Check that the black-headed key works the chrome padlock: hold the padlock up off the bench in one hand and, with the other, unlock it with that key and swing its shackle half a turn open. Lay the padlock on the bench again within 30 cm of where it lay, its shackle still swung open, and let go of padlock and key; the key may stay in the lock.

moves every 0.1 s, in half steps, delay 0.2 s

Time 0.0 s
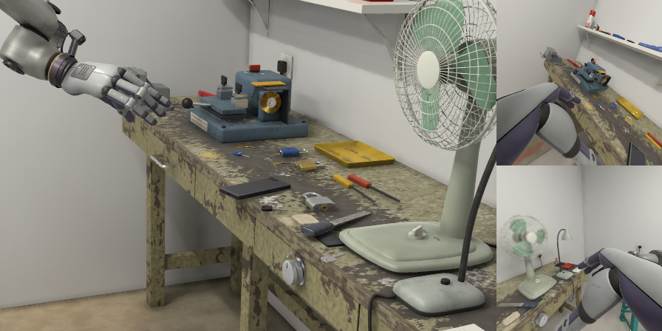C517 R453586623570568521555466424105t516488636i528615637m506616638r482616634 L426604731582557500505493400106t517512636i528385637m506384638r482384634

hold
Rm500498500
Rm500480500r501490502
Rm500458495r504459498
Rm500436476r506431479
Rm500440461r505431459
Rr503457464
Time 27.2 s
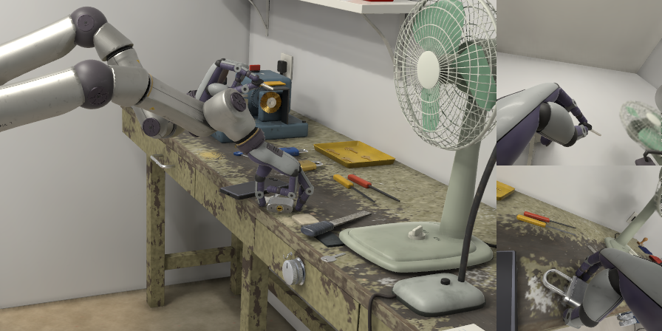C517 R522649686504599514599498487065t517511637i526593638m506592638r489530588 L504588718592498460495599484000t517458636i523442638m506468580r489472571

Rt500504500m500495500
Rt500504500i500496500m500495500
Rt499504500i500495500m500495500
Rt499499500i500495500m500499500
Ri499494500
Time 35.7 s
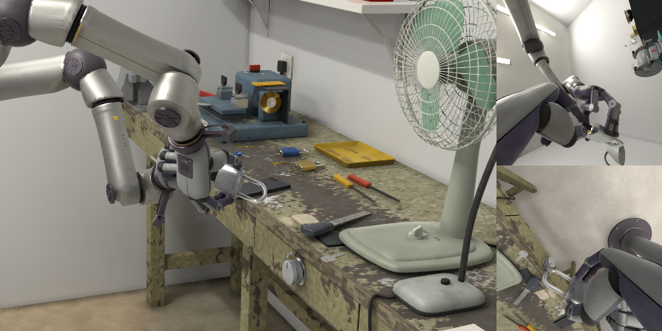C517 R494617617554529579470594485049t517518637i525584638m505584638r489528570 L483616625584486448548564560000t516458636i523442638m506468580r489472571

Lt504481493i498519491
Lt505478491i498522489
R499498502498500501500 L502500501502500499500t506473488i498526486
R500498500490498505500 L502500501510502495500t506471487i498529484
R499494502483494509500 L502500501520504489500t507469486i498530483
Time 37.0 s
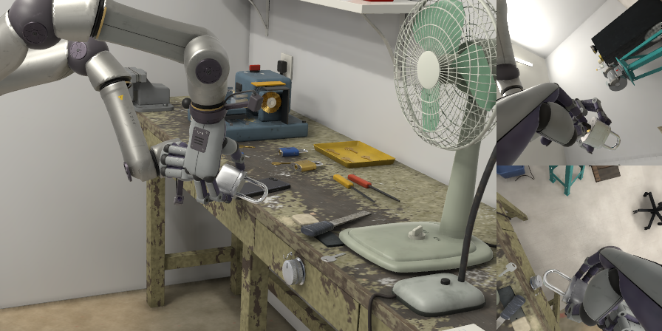C517 R494616617538566565456574450049t517518637i525584638m505584638r489528570 L483616625576492436564526573000t515456636i523443638m505468580r489472571

R503494505468492516500 L502498501532508483500
R505496506468494516500 L502498501534508485500
R504496507468494516500 L502498501532508484500
R503496505471494514500 L502498501530508484500
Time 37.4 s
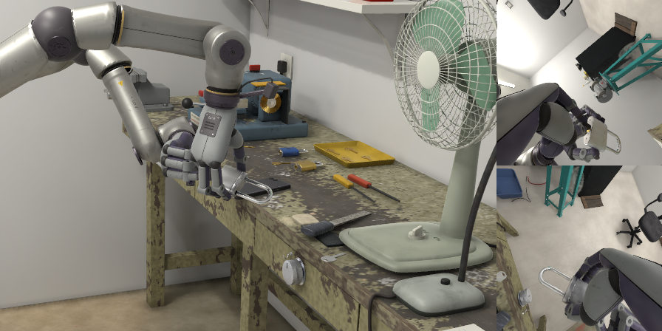C517 R494616617526583549451555432050t517518637i525584638m505584638r489528570 L483616625572498430570499572000t515456636i523443638m505468580r489472571

R501496504483496509500 L501498502519504491500
L502498501i497531481
Rt500535491i499482497m500481494
hold
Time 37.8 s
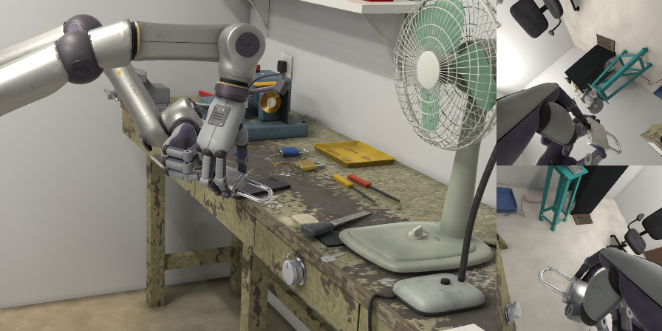C517 R495616618517592535449539423050t517518637i525584638m505584638r489528570 L483615625569504428571481567000t516456636i523442638m505468580r489472571

Lt505477490i498524487
Lt501492498i499509497m500500499
Lt500501500i500499500m500500501
Lt500501500i500499500m500501500
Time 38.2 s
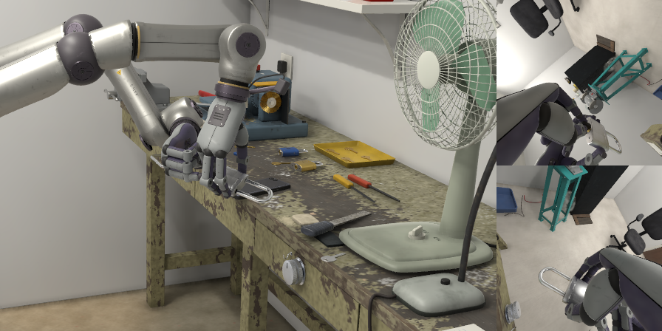C517 R495616618517592535449539423049t517518637i525584638m505584638r489528570 L483615625569505428571481567000t516456636i523442638m505468580r489472571

Lt500502500i500499500m500501500
Lt500502500i500500499m500500499
Lt499505500i500496499m500499503r500500503
Lt499512500i501489499m500498506r500499510
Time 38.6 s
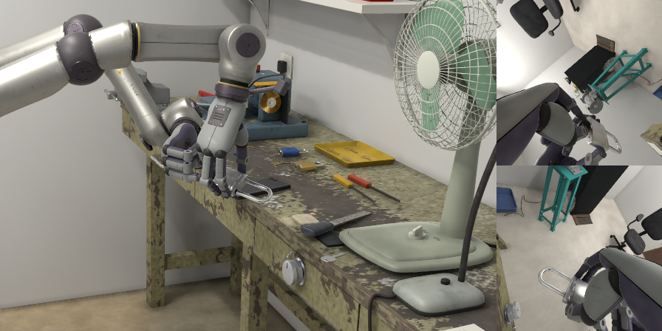C517 R494616618516592535449539423049t517518637i525584638m506584638r489528570 L484615625569505428571481567000t517459636i523438639m506468580r489472571

Lt499516500i501487499m500498508r500499512
Lt500511500i501488498m500497513r500498510
L500500500501500498500t501508500i501495499m500498512r500498508
Lt501505501i500501501m500498508r500498506
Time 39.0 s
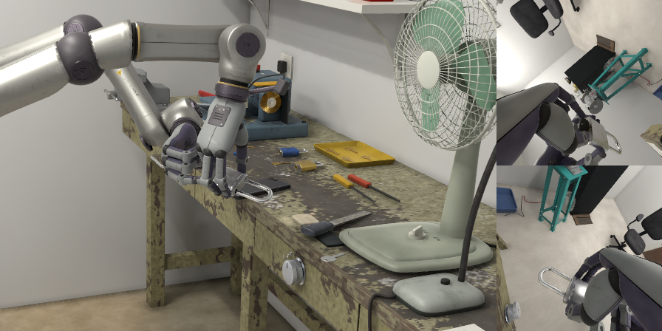C517 R495616618517592535449539423049t516518637i525584638m506584638r489528570 L483615625569505428571481567008t516470636i525426638m506466587r489472581

Lm500499504
Lt501504501i500503501
Lt501503501i500502500
Lm500500501
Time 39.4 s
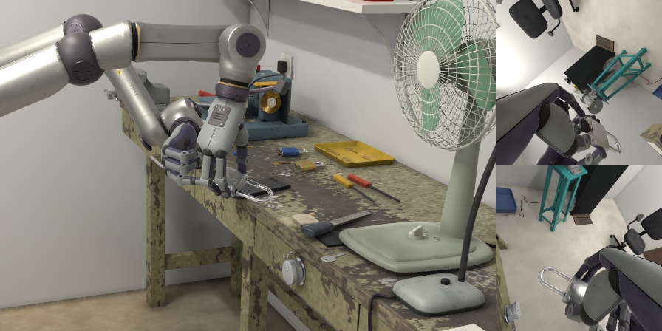C517 R495616617517592535449539423049t517518637i525584638m506584638r489528570 L483615625569504428571480567013t516474636i525425638m505464597r489470588

L499500502t501502501
L488496507
L475494513t501501501
L464492516t500497500
R500498500498498499500 L465490521t500496499
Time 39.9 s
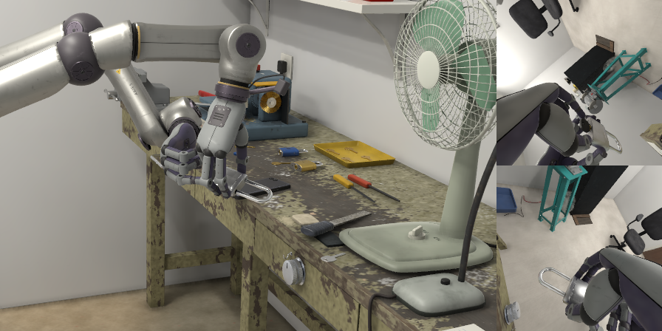C517 R494616618516592535449538423049t516518637i525584638m505584638r489528570 L482615625569504428571480567015t517476637i525426638m505464598r489469588

R505500504499492498500 L476486524500502494500
R510504507497486495500 L494486527500504487500t500495500i500503500
R515506513495478494500 L510486530502508480500t500496500i500505500
R520506518496472493500 L523482536503510476500t500496500
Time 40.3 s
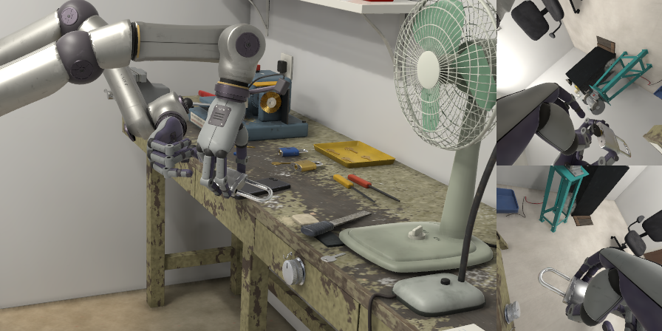C517 R495616618516592535452538421049t516518637i525584638m506584638r489528570 L476613630569503428571479567011t517473637i525426638m506464598r489469588

R521510521495466490500 L529484542504508472500t499495500i499505500
R520508523495464490500 L528486546503508470500i499505500
R519508527494464492500 L527488550504508472500t500496500i500505500
R517506528494464492500 L524490551504508472500t500495500i499505500
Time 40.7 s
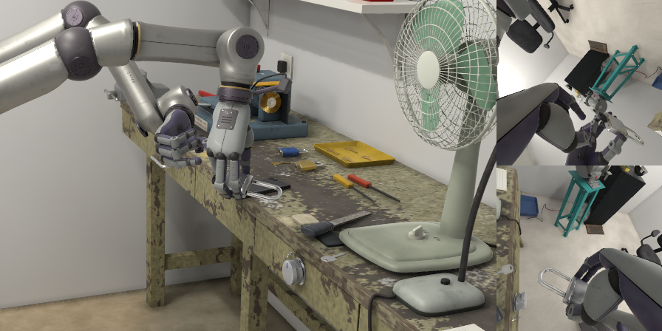C517 R499618621514593535471537412049t516518637i525584638m506584638r489528570 L479609638564492424570465562004t517468637i524431638m505464598r489469588

R514506529494464492500 L522492551506508473500t500495500i499505500
R514506529494466492500 L520494552507506475500t500495500i500505500
R511506533494466492500t503534491 L519496554507506477500t500494500i500506500
R510502536494464492500 L519496556507506477500t500494500i500506500
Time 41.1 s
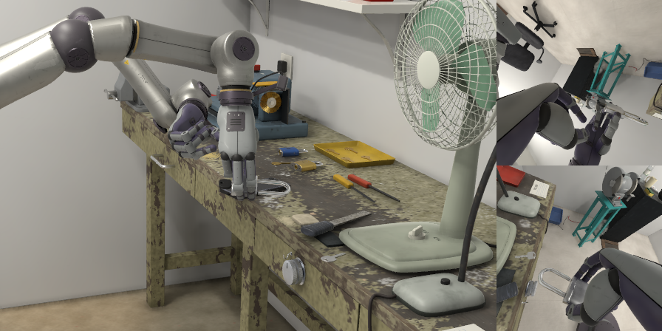C517 R502620627510594534495535406049t515518637i525584638m506584638r489528570 L484606647557483420565450557000t517464637i523437638m506464599r489469588

R508502538493464494500 L516500557509506478500t500493499
R506504537495464494500 L514502556509506478500t499492499
R503504540495464494500 L512504558509506478500t499493498i500504499m500501498r500500499
R502502542495464494500 L510504557510504480500t499493498i500505498m500502495r500501496
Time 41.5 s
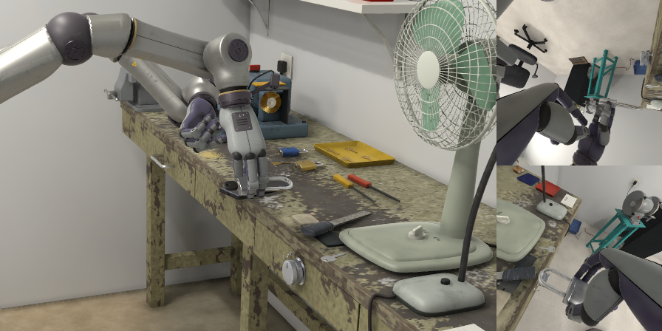C517 R504622634506595531522529407049t516518637i525584638m506584638r489528570 L488605659550477416557436551000t518460638i523443638m505463599r489469588

R499500544495464494500 L510506557510504480500t499494498i500504499r500501495
R498500543495464494500 L508506557512506481500t499494498m500502495
R495500546495464494500 L508508559512506481500t499494498i500504498m500502495r500501496
R492502548495464494500 L506508558512504481500i500504498m500502495r500501496
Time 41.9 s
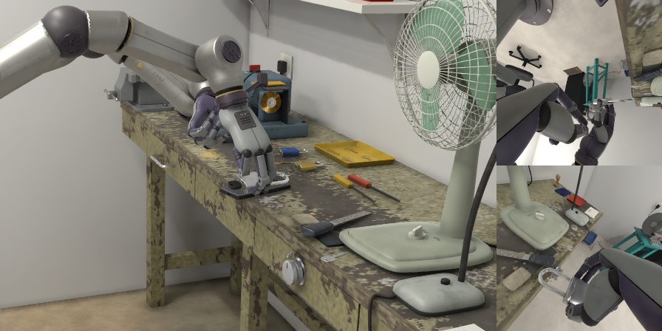C517 R505623644501596528551523417049t516518637i525584638m506584638r489528570 L491606673542476412546423543000t518457637i523445638m506463598r489470585

R490500547497464495500 L504512556513504483500m500502495
R488496548497464495500 L502512555513504485500m500502495
R485496550495462494500 L500514556513506485500m500502495r500500499
R483498551495462494500t504535491 L499514558513506485500i500504499m500502495r500500499
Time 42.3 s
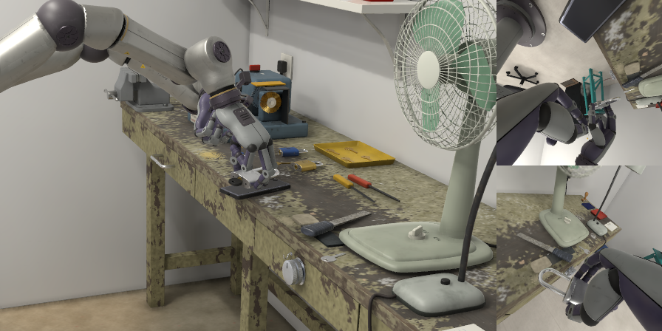C517 R503624654497597524573518434049t516518637i525584638m506584638r489528570 L492608685535479409536413534000t518456637i523445638m506464596r489471580

R481498551497464495500 L499514554515506486500m500502495
R478496552497464495500 L497514553514504488500m500502495
R474494553497464495500 L497514553516504488500
R472494552497464495500 L497514553516506488500
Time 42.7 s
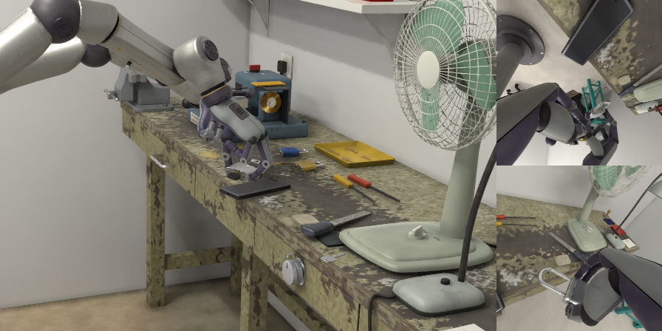C517 R500624666495598519589513457049t517518637i525584638m506584638r489528570 L492612698529485405527406523000t518456637i523444638m506464594r489471579

R474494546499468496500 L496514547514506489500t499496499m500502496
R474494544499470496500 L495514544513504491500m500502496
R478494533499476498500 L494512534511504493500t499496498
R482496524499482498500 L496508526507504496500i500503499
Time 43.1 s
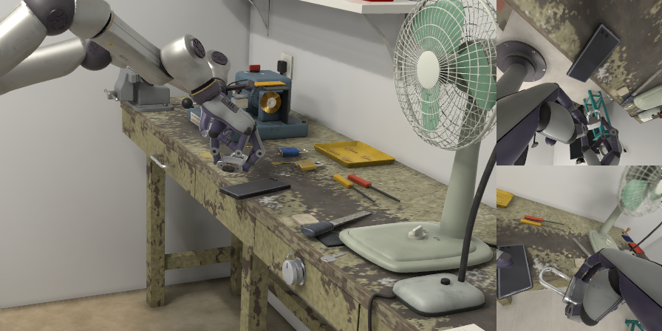C517 R494623677495599515598508482049t517518637i525584638m505584638r489528570 L491615709524493403519402512000t518456637i523444638m506465593r489471579

R490496514
L499502502
Lt499496499
hold
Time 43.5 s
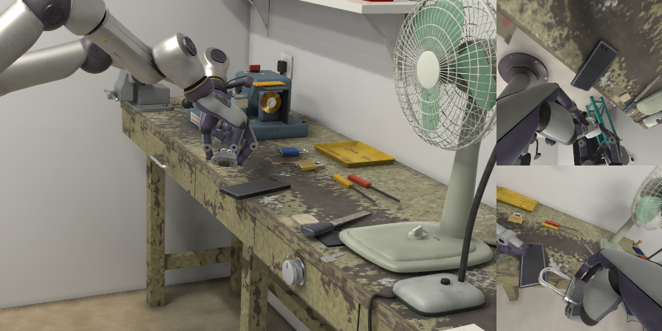C517 R490622682495599513600506495049t517518637i525584638m506584638r489528570 L490617715522498402516401506000t518457636i523444638m505466592r489471579

L501500496
L501502482501500498500
L504506466
L505508454
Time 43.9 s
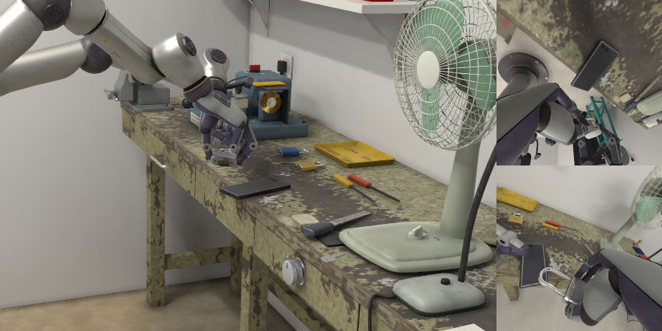C517 R490622683495599513600506495049t517518637i525584638m506584638r489528570 L490617715522498402516401506000t518457637i523445638m506466591r489471579

L509510450
L509506455
L507506469
L503510482
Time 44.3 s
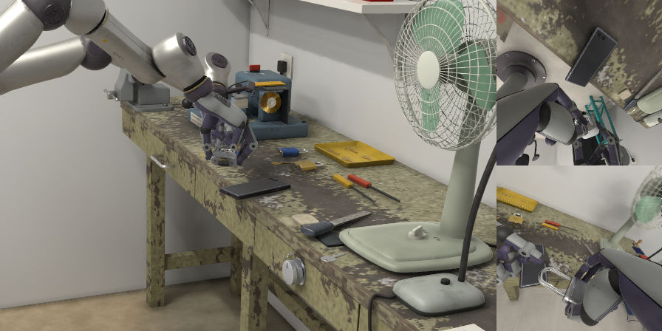C517 R490622682495599513600506495049t517518637i525584638m506584638r489528570 L491619705521498402515401505000t518457637i523445638m506466592r489471579

L500518494
L502524499
R500498500 L504526499
L502526501
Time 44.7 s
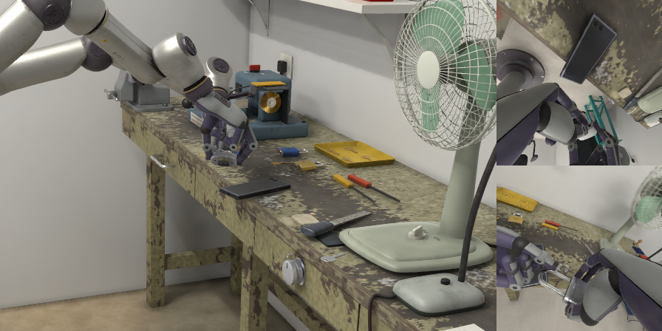C517 R490622682495599513600506495050t517518637i525584638m506584638r489528570 L492621700522498402515401505000t518457637i523445638m506466592r489471579

L496526501
L492526500
L488522498
L482520499
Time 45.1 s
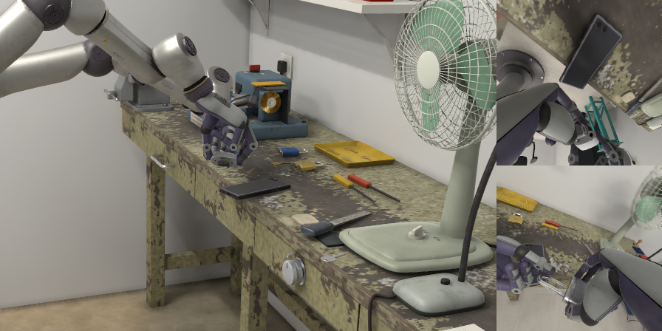C517 R490622682495599513600506495050t517518637i525584638m506584638r489528570 L492627700522498402515401505000t518457637i523445638m506466592r489471579

L477516499
L477512501
L477508501500500500500t500486495i499513494
L477504501t501474489i498525487m500501496r500500498
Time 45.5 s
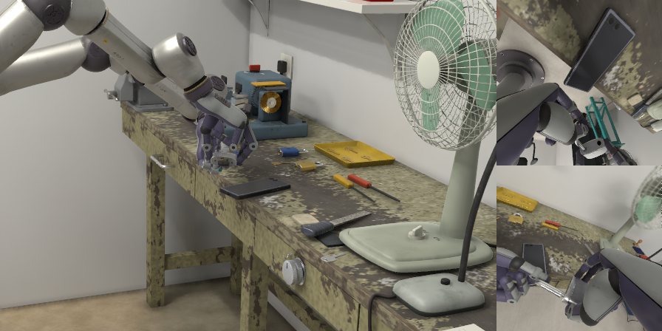C517 R490622683495599513600506495050t517518637i525584638m505584638r489528570 L488632700522498402515401506000t518457637i523445638m506466591r489471579

L477502501t503466484i498532481m500502495r500500496
L477496499r500501495
L477492499m500501495r500500495
L479488500r500500495
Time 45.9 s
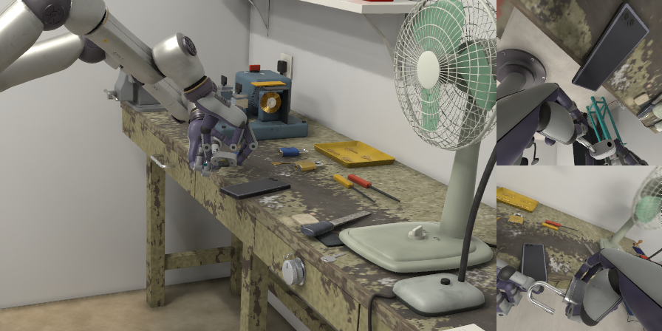C517 R490622682495599513600506495049t516518637i525584638m506584638r489528570 L484633701522498402515401506000t516455636i523447637m505466591r489471577

L481486501t504475489i498524487m500501495r500501496
L485482502t503484493i499516492r500501497
L487482502t501492496i499508496m500501495r500501497
L492488500t500500499i500499500r500501497
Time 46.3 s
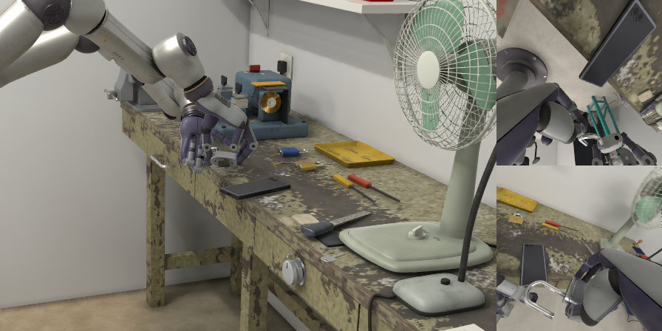C517 R490622682495599513600506495049t516518637i525584638m506584638r489528570 L479631701522498402515401506000t515454636i523447637m506465590r489472571

L498498501m500501495r500500501
L498510506t499500499m500501495r500499504
L497522516m500502496r500498507
L493526531m500502497r500499506
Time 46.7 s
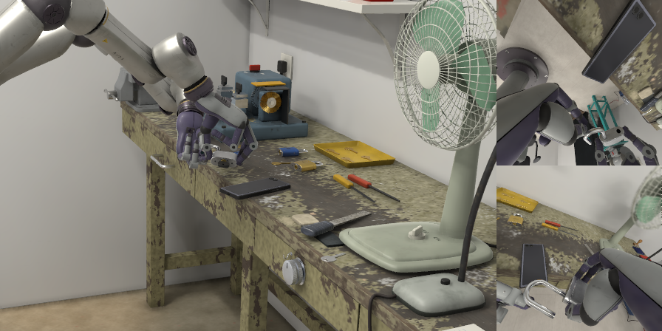C517 R490622682495599513600506495049t517518637i525584638m505584638r489528570 L477629701522498402515401506000t516455636i523444638m505466589r489473568

L489522543m500501499r500499505
L487512544r500500503
L489504543m500500499r500500502
L494500525
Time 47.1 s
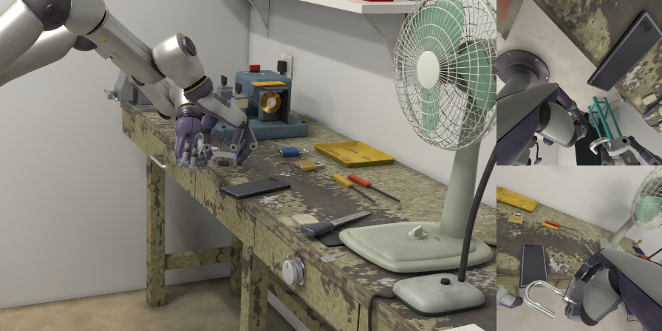C517 R490622683495599513600506495049t517518637i525584638m505584638r489528570 L476633706522498402515401506000t516456635i523444638m505467588r489471575

Li500502499m500500499r500500501
hold
Lt499498499
R504498501 L499500502
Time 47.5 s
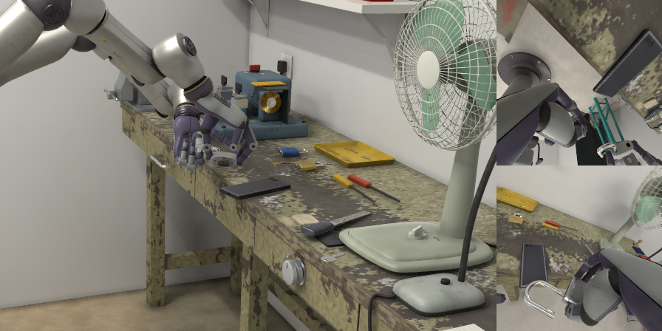C517 R490622682495599513600506495049t517518637i525584638m505584638r489528570 L474634713522498402515401506000t517456635i523444638m505467589r489471578

R522504504500502500500 L498498512
R543510509501506498500 L497496524t498506501i500498501m500497510r500498510
R565518513499510498500 L494494534501500498500t498503501
R578524517499510496500 L492494539
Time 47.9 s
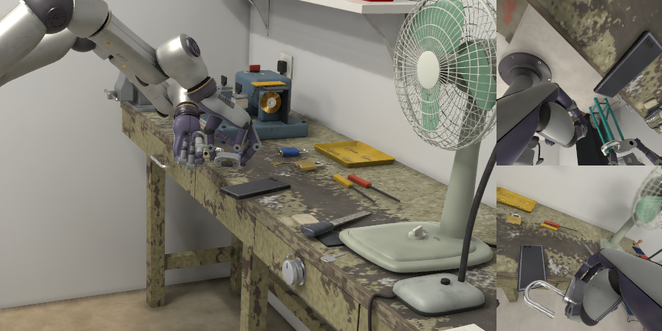C517 R493623683495599513600506494049t517518637i525584638m505584638r489528570 L474634715522498402515401505000t517456635i523444638m506467589r489471578

R583534516500510494500 L494496542r500499503
R581538509500510492500 L491496543t497504500i500495500m500498504
R572540505500510492500 L491498543499500502500t497510500i501488500
R560538501500508492500 L490500539t497515500i501482501
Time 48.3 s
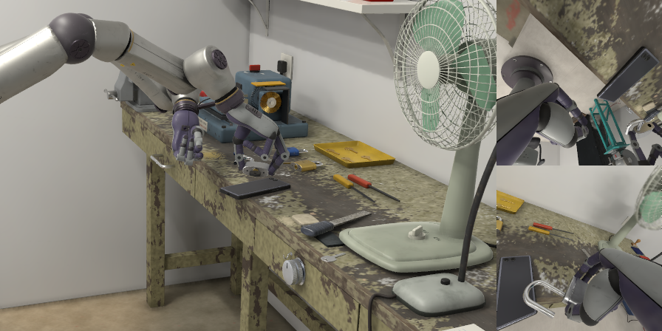C517 R510630686499599513599503486049t517518637i525584638m506584638r489528570 L473633723522498402514401505000t517459636i523442639m505465595r489469588

R545542497502506494500 L490504533t498517500i502482500
R533546495501506496500 L491504529t500517500i502483500
R520544497 L495504517t501517500i502484499
R506536500 Lt501518500i502483499
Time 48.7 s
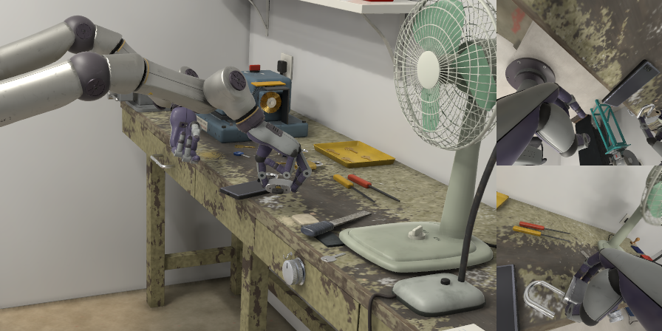C517 R522639686504599514598499481049t517518637i525584638m505584638r489528570 L471633731522498402515401505015t514475636i525423639m505464598r489469588

R502526499 Lt501518500i502483499
R500518500501500498500 Lt501518500i502483500
R500512500 Lt501516500i501486501
R500506500 Lt501513499i501487499
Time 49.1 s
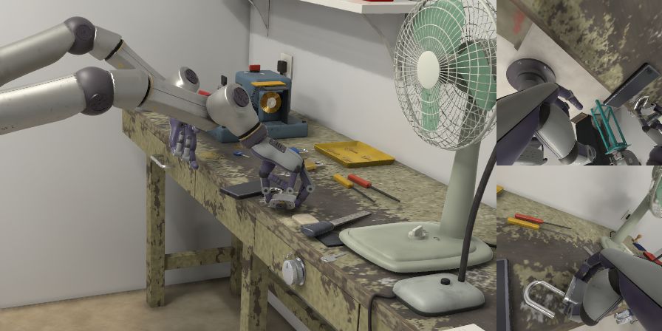C517 R524647686505599513598498480049t517518637i525584638m505584638r489528570 L470633733522498402515401505048t516497636i527402638m505464598r489469588

hold
hold
hold
hold
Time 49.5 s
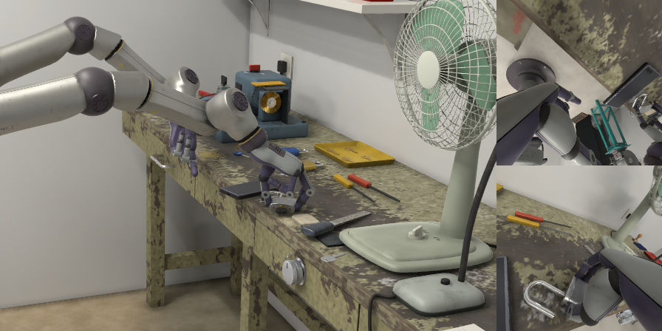C517 R524649686505599514598498480049t517518637i525584638m506584638r489528570 L470633733522498402515401505070t517512636i528387638m506464598r489469588

R500500500
R500502500
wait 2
R500500500
R500502500t501527495i500487498m500486496
Rt500509499i500496500m500495499
Rt500499500i500501500m500501500
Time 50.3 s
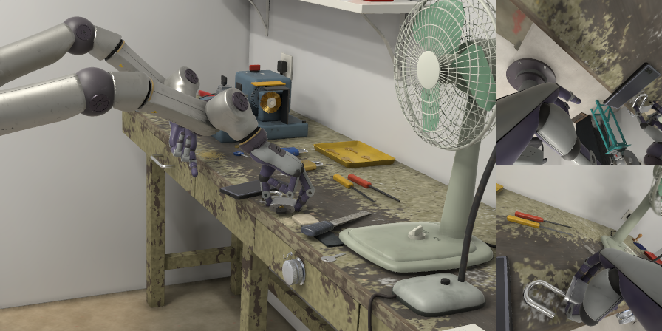C517 R524649686505599514598497480050t517517637i525584638m506584638r489528570 L470633733522498402515401505071t517512636i528386638m505464598r489469588

Rt500499500i500501500m500502500
Rt500499500i500502500m500502500
Rt500498500i500502500m500502500
Rt500495500i501505500m500506500r500500503
Rt500490500i501509500m500512500r500501510
Rt500493500i501507500m500513500r500501510
R500500500t500497500m500511500r500502510
Rr500502509
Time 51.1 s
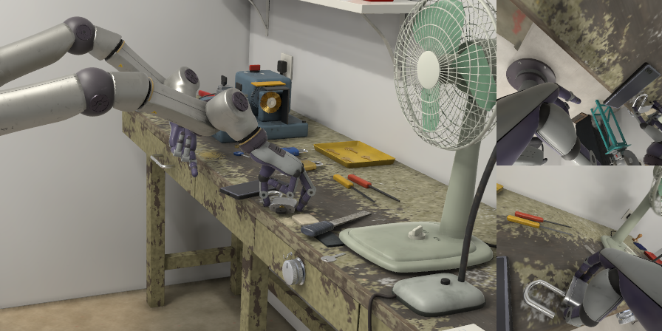C517 R524649686505599514598498480063t517511637i526591638m506591638r489528574 L470633733522498402515401505071t517512636i528386638m506464598r489469588

Rt500501500m500501500r500502508
Rt500506500i500499500m500497500r500501504
Rt500515499i500494499m500491499r500500498
Rt500499500i500500499m500496500r500500501
